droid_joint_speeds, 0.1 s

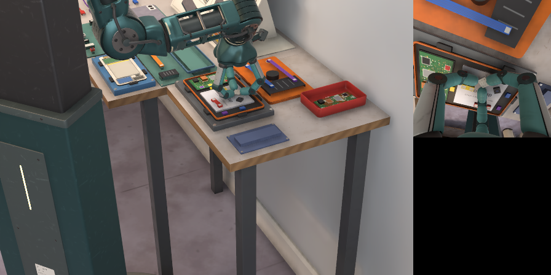R joints 43 3 91 40 -88 98, 368 -171 20, 0 0 -100, -77 -64 0, 18, tips 0 -17 137, 15 9 137, -15 9 137. Torso joints 770. Base. Camera -898 -745 836, 74 38 -56, 44 -90 -4

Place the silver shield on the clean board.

[0.00, -0.01, 0.02, 0.00, 0.00, 0.00, 0.98, 0.000, 0.000, 0.000, -0.012, -0.001, -0.004, 0.012, -0.001, -0.005, 0.000, 0.000, 0.000, 0.00]
